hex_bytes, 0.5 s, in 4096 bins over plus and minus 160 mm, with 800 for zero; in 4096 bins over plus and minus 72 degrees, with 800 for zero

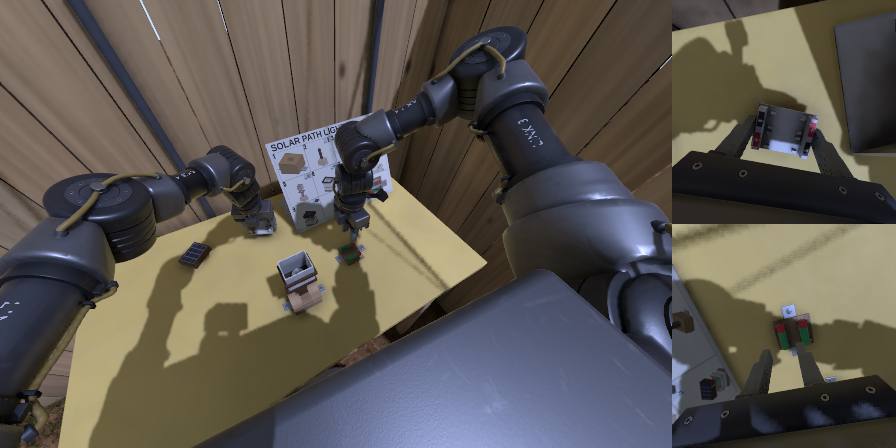R 40 536 406, 0 100 0, 49 0 -87, 34. L -250 588 477, -3 98 20, 100 2 9, 75. Base. Camera 623, 0 77 64, 100 0 0

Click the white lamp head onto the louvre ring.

800800800800800800B196C693846479B782C24696800800800
